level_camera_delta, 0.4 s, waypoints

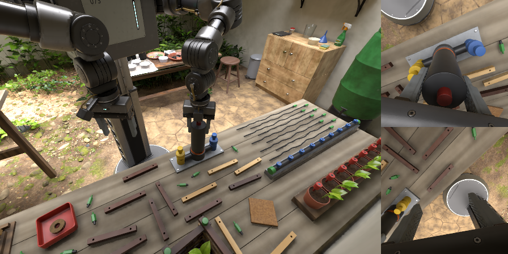R -225 385 406, 0 100 0, -100 0 5, 80. L 32 461 500, 0 100 0, 99 0 -13, 57. Camera 627, 0 67 74, 100 0 0

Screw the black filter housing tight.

R500500500 L499500500500562500490
